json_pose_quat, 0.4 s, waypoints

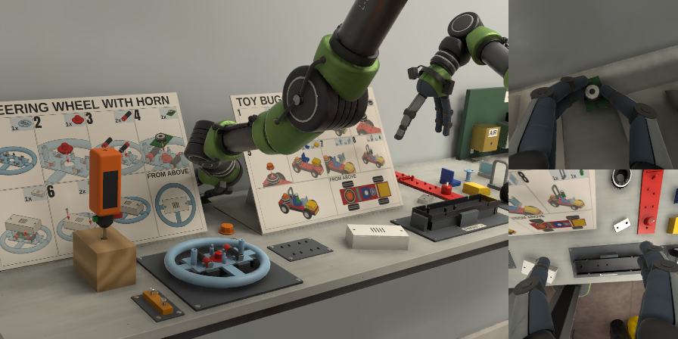R 619 -139 193, 14 5 -99, 30 -95 0, 126, tips 0 -75 146, 12 74 147, -12 74 147. L 714 348 33, 76 14 -64, 1 -98 -21, 20, tips 0 19 145, 12 -16 146, -12 -20 147. Base. Camera -691 721 524, 90 -32 -28, -31 -95 7
{"right": {"position": [0.619, -0.139, 0.193], "rotation": [0.012, -0.985, -0.153, -0.073], "gripper": 0.126, "thumb": [0.000, -0.075, 0.146], "index": [0.012, 0.074, 0.147], "middle": [-0.012, 0.074, 0.147]}, "left": {"position": [0.714, 0.348, 0.033], "rotation": [0.096, -0.903, 0.039, -0.416], "gripper": 0.020, "thumb": [0.000, 0.019, 0.145], "index": [0.012, -0.016, 0.146], "middle": [-0.012, -0.020, 0.147]}, "base": [0.000, 0.000, 0.000]}

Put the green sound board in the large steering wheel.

{"right": {"rotation": [0.013, -0.985, -0.153, -0.073]}, "left": {"position": [0.686, 0.324, 0.063], "rotation": [0.071, -0.794, 0.180, -0.577], "gripper": 0.005, "thumb": [0.000, 0.016, 0.144], "index": [0.012, -0.017, 0.146], "middle": [-0.012, -0.015, 0.145]}}
